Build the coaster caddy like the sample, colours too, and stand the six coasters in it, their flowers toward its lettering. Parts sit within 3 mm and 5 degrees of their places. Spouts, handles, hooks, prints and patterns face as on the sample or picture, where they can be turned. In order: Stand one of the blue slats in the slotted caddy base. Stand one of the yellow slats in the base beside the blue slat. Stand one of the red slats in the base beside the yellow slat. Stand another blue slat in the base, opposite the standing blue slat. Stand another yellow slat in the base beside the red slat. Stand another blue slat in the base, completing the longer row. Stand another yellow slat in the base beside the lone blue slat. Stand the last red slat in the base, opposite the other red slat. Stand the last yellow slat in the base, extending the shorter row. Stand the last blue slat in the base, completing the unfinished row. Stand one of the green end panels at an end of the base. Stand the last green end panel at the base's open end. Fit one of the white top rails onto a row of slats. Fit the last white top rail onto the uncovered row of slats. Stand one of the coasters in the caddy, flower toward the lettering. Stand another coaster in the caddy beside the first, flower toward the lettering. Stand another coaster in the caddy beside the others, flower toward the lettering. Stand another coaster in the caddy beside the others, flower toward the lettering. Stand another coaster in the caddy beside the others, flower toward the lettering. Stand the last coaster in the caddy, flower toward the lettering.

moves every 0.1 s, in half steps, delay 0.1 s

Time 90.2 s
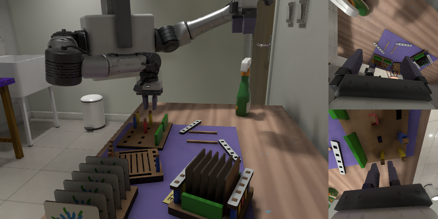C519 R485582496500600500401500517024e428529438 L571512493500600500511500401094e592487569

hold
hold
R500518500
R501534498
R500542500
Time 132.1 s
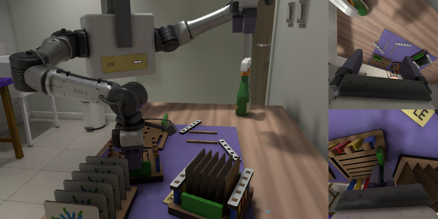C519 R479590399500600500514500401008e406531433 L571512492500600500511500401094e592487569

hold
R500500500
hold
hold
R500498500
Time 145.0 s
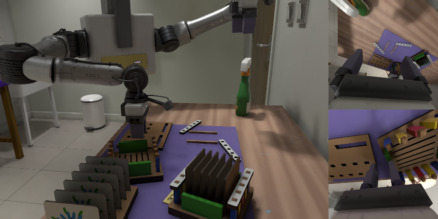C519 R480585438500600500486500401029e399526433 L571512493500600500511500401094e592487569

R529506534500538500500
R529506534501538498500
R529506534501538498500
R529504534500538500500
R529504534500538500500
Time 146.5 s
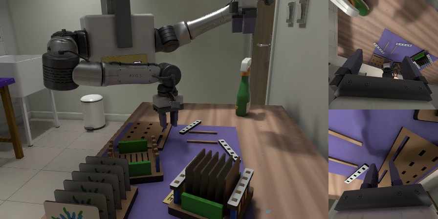C519 R503588464500600500407500463029e427532438 L571512493500600500511500401094e592487569

R529506534501538498500
R529506534501538498500
R529504531500538500500
R530504533500538500500e539502519
R529504534500538500500
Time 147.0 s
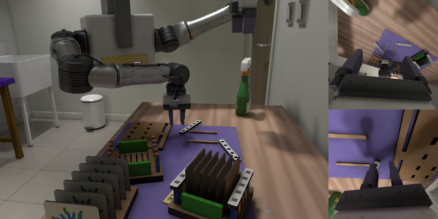C519 R512590473500600500400500501029e438536443 L571512493500600500511500401094e592487569

R527504533500538500500
R527506533500538500500
R529504534498538499500
R530504533498538499500
R529506534500538500500
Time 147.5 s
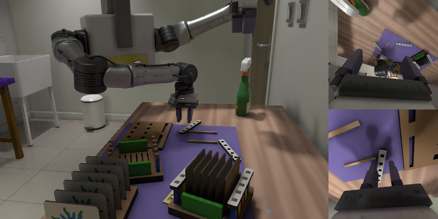C519 R520591482500600500406500535029e447538448 L571512493500600500511500401094e592487569

R526508532500536500500
R519512524500530500500
R511516512500520500500
R503514503500510500500
R500506500
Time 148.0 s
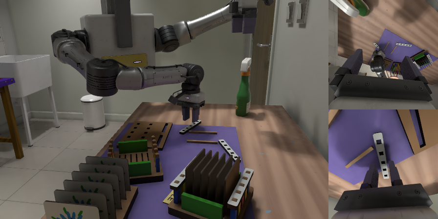C519 R525593488500600500418500557029e452541452 L571512493500600500511500401094e592487569

hold
hold
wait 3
R500514500
R500528500
R500534500
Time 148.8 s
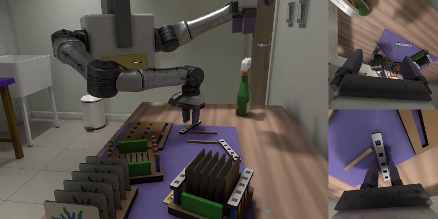C519 R525597488500600500419500558029e452543453 L571512493500600500511500401094e592487569

R500530500501500498500e500510503
R500520500
hold
hold
R500500500500500500471
hold
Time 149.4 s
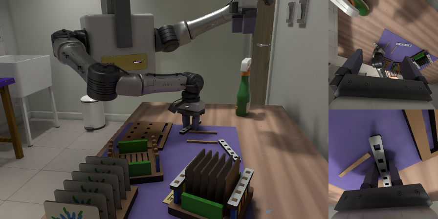C519 R525601488501600500419500558029e451545453 L571512493500600500511500401094e592487569

hold
hold
hold
hold
R498496499
R494476492
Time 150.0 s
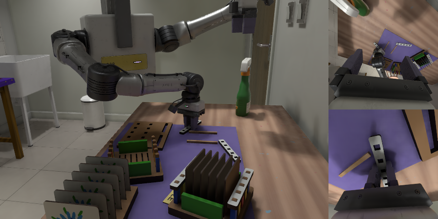C519 R525601488501600500419500558018e451545453 L571512493500600500511500401094e592487569

R484454482
R464450455500494500500
R444460430499486502500
R431466417499480502500
R429468416500478500500e416468451
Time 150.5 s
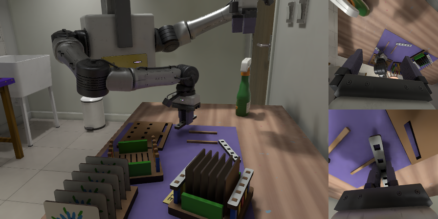C519 R518592480501600500416500554018e443540446 L571512493500600500511500401094e592487569

R433470418502476501500
R431468417502476501500
R431468417500476500500
R432468416500476500500
R433468418499476502500
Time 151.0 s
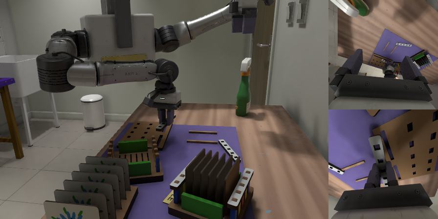C519 R499584458501600500406501535018e420532436 L571512493500600500511500401094e592487569

R434468417499478502500e419472485
R432468416500478500500e421470489
R431468417500476500500e423472493
R431468417500476500500
R431470417500476500500
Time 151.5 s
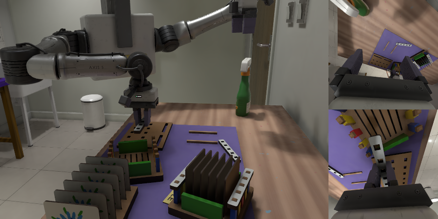C519 R479574434501600500401501512018e395525433 L571512493500600500511500401094e592487569

R432478416499476502500
R434488420499476502500
R447520435500478500500
R463552454500482500500
R482560478500486500500
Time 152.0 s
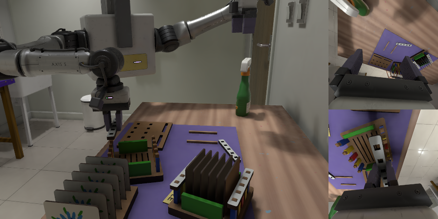C519 R464572416501600500400501493018e384524434 L571512493500600500511500401094e592487569

R495546493e496516502
R498524499499496502500e503504500
hold
R500500500
hold
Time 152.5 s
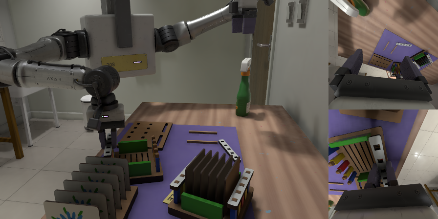C519 R461582413500600500401500486018e383528434 L571512493500600500511500401094e592487569

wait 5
R502506501501500498500
R500512503
R502512501
R503506503
R500508503
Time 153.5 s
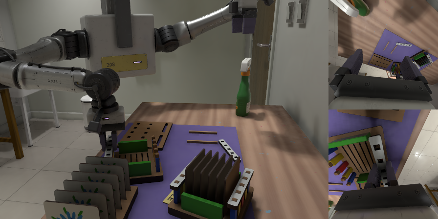C519 R461583413500600501401500486018e383529434 L571512493500600500511500401094e592487569

R497516503
hold
R497510503
hold
hold
R499508502
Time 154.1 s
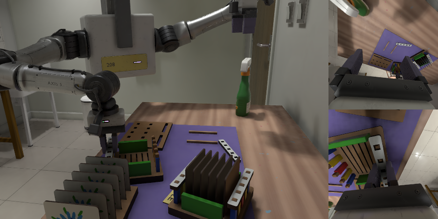C519 R461585413501600501401501486018e382530434 L571512492500600500511500401094e592487569

R499512502
R496522505502500501500
R494530508503500503500
R494532508
hold
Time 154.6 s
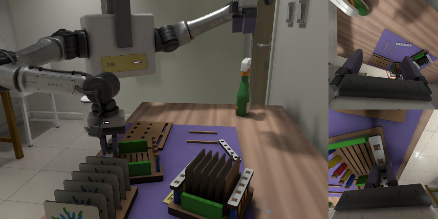C519 R461586413500600501401500486018e383531434 L571512492500600500511500401094e592487569

hold
R496516505502500501500
R499504502500500500510
R500502500
hold
R500500500
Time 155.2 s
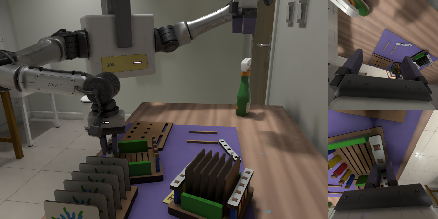C519 R461586413500600501401500486020e383531434 L571512493500600500511500401094e592487569

hold
hold
R500496500
R502472501
R509448505e505470497
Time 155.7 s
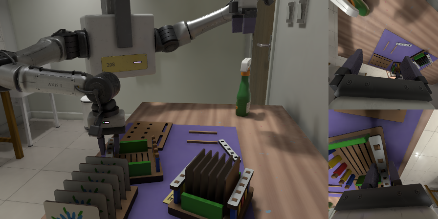C519 R461586413500600501401500486028e383531434 L571512493500600500511500401094e592487569

R542448519500504500500e531472494
R576464534500508500500e563484493
R600490546500510500500e585500495
R604508550500512500500e594506500
R604518550500514500500e600512505
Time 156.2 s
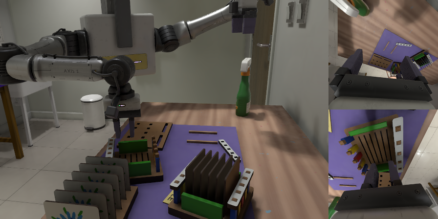C519 R475576419501600501400501491028e394526433 L571512493500600500511500401094e592487569

R603516548500514500500e600512510
R604516550500512500500e598510516
R604516550498512499500e599506522
R604518550498512499500
R603516548500512500500
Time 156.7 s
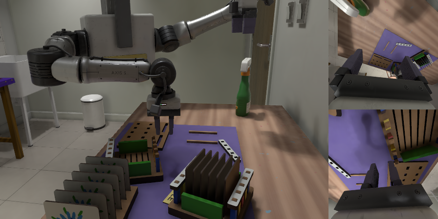C519 R505581433500600500400500504028e426529437 L571512493500600500511500401094e592488568

R597522546500512500500
R586528540498512499500
R555536527
R525538513
R504526501500500500500
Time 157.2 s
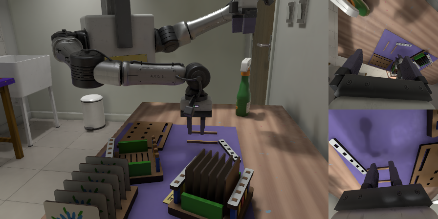C519 R526587443500600500401500513028e444533445 L571512493500600500511500401094e592487569

hold
hold
hold
B500499501
B506495510
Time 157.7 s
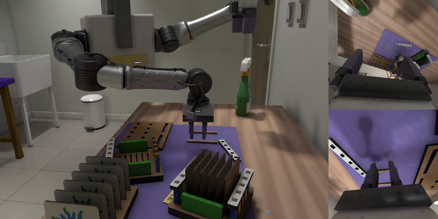C519 R526590443500600500401500513028e445535446 L571512493500600500511500401094e592488569

B518489526
B530480544
B537472557
B541467564
R497502500 B539466564
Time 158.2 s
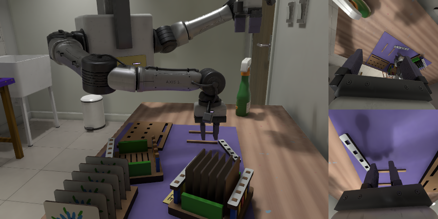C519 R537590440500600500400500501028e455535434 L576512494500600500522500403094e588488572

B533469557
B524476544
B513485526
hold
hold
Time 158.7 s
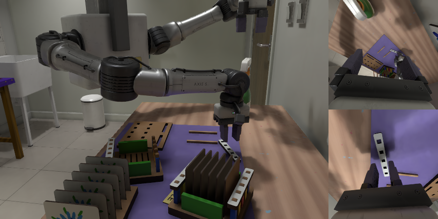C519 R551590437500600500401500483028e472535417 L579512498500600500540500408094e578488577

hold
hold
hold
hold
hold
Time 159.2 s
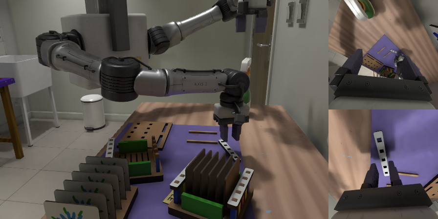C519 R551590437500600500401500483028e472535417 L579512498500600500539500408094e578488577

hold
hold
R498516499
R498528499
R500524500
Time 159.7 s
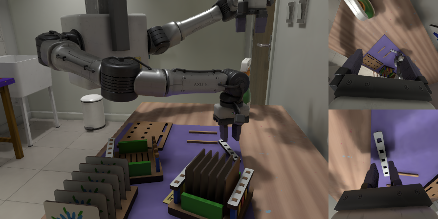C519 R551591437500600500401500483028e472536417 L579512498500600500539500408094e578488577

hold
hold
hold
hold
hold
hold
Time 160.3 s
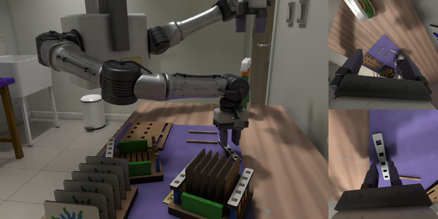C519 R551594437500600500401500483028e472538418 L579512498500600500539500408094e578488577

R500514500
R499528502500502500500
R499536502
R499530502
R500518500
hold
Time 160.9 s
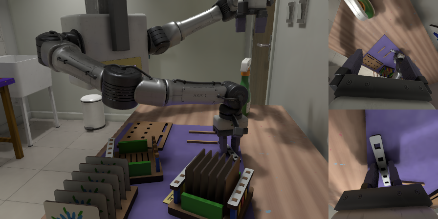C519 R551601437500600500401500484028e472542419 L579512498500600500539500408094e578488577

hold
R500500500500500500472
hold
hold
hold
hold
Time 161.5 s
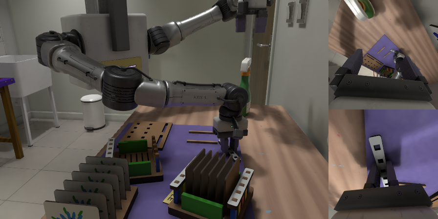C519 R551601437500600500401500484018e472542419 L579512498500600500539500408094e578488577

hold
R498494499
R494472498
R484448494
R453440482e460462448
R422446469
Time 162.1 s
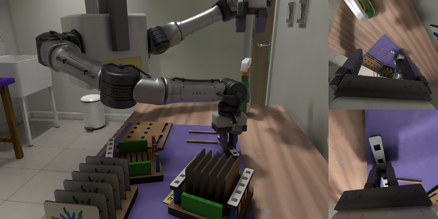C519 R548594437501600500401501484018e468537414 L579512498500600500539500408094e578488577

R400460461500502503500
R393470463
R391474462
R390476461e396482440
R391476459502502501500e397478449
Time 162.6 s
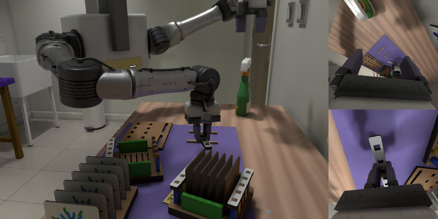C519 R525585429500600500401500485018e449533399 L579512498500600500539500408094e578488577

R393476461
R396476463
R406480466
R434498477
R462516487
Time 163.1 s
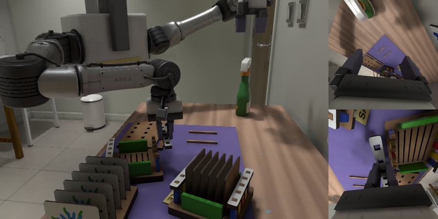C519 R496579418500600500401500486018e419529388 L579512498500600500539500408094e578487577

R485518496
R497506497500502500500
hold
hold
hold
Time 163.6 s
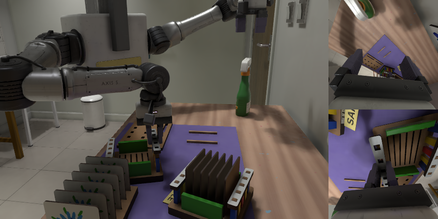C519 R493581417500600500401500487018e417530388 L579512498500600500539500408094e578487577

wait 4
R499508502
R499516502
R502512501
R504506501
R502504501
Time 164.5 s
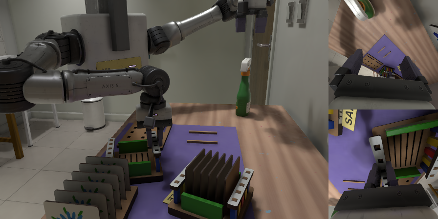C519 R493583418500600500401500487018e417531388 L579512498500600500539500408094e578487577

R496508502
R496510502
hold
hold
hold
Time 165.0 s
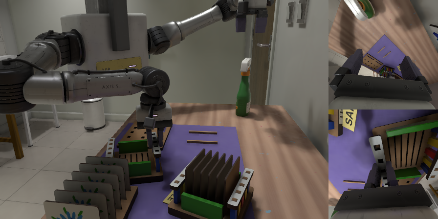C519 R493584417500600500401500487018e417532388 L579512498500600500539500408094e578487577

R497514503
R497522503
R493534505500498503500
R491540508502500504500
R490536510502500504500
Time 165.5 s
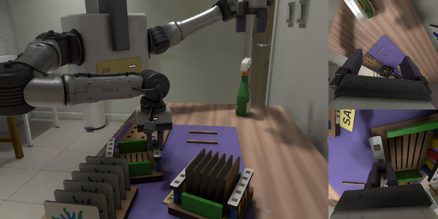C519 R493586418500600500401500487018e417533388 L579512498500600500539500408094e578487577

hold
hold
hold
R493518505500500503500e504500501
R499504502500500500510e503494500
R500500500e503492500
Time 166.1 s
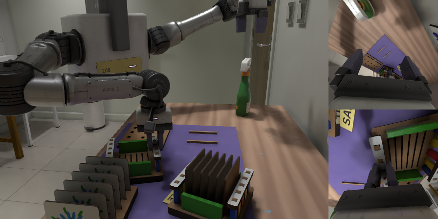C519 R493586418500600500401500486018e417533388 L580512498500600500539500408094e578488577

Re500500500
hold
hold
hold
R500496500
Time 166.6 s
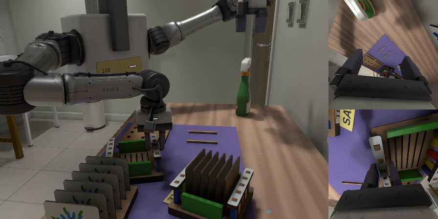C519 R493586418500600500401500486028e417532388 L579512498500600500539500408094e578488577

R500478500500496500500
R498460499500488500500
R494452492500476500500
R487454484500468500490
R479462472500462500500
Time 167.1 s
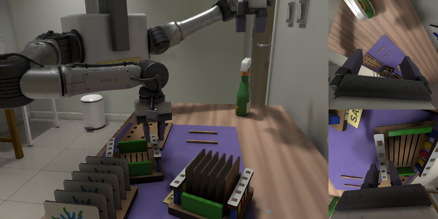C519 R491577416500600500404500472028e415527387 L579512498500600500539500408094e578488577

R473476467500460500500
R469486462500460500500
R468492460500462500500e459484497
R468496458499462502500e460488498
R466496459499460502500
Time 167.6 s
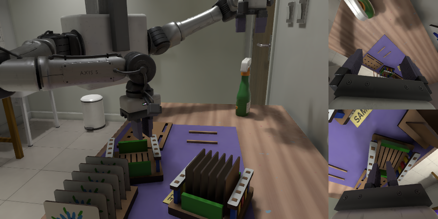C519 R484573407500600500418500443018e406524387 L579512498500600500539500408094e578488577

R466496459500460500500
R466496459500460500500
R466496459500460500500
R468496458500460500500
R468496458500462500500
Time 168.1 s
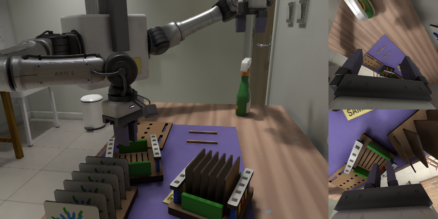C519 R475571397500600500444500417018e395524387 L579512498500600500539500408094e578488577

R466496459500462500500
R468496460500460500500
R469498462499462502500
R477506471499470502500e479494503
R486514483500478500500
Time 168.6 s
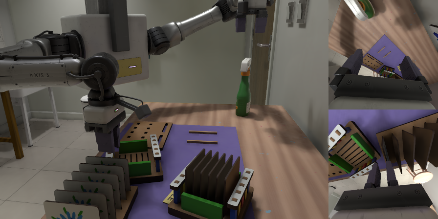C519 R466571386500600500477500403018e385523389 L579512498500600500539500408094e578488577

R495512493500488500500
hold
R500500500
hold
hold
R500514500
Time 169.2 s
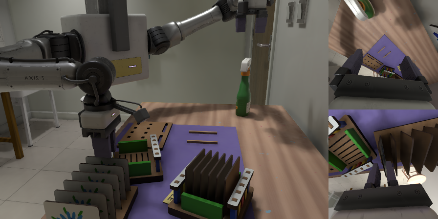C519 R465573385500600500483500402018e384523389 L579512498500600500539500408094e578488577

R500526500
R500530500
R500524500
R500516500
hold
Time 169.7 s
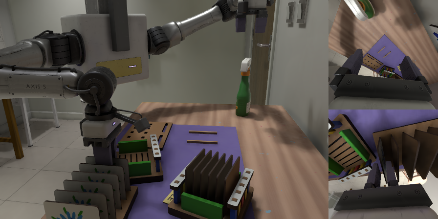C519 R465579385500600500483500402018e384526389 L579512498500600500539500408094e578488577

hold
R500500500500500500482
hold
hold
hold
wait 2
